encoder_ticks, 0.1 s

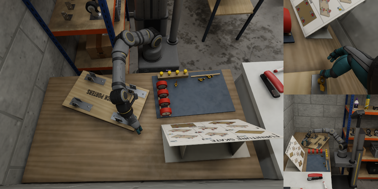R joints 51 52 59 66 -21 52 -37, 616 -103 55, -1 0 -100, 87 49 0, 40, tips 16 10 105, 20 63 105, 6 63 105. Torso joints 410. Base. Camera 842 -33 890, -44 -4 -90, 1 100 -5
2625,2644,2714,2797,1808,2635,1624,40,16,10,105,20,63,105,6,63,105,410,0,0,2048

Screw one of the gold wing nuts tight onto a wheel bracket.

2599,2682,2714,2721,1804,2680,1582,32,14,19,104,20,63,106,5,63,105,410,0,0,2048
